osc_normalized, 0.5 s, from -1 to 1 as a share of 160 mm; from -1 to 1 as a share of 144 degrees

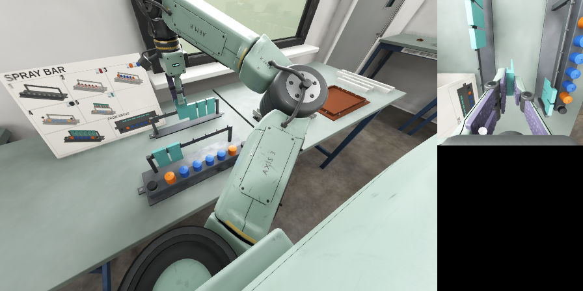R 687 -152 187, 1 0 -100, -100 1 -1, 11. Base. Camera 224 -39 452, 58 -34 -74, -50 -87 0

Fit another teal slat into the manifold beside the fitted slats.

[-0.623, 0.191, 0.071, 0.000, 0.000, 0.000, 1.00, 0.000, 0.000, 0.000]
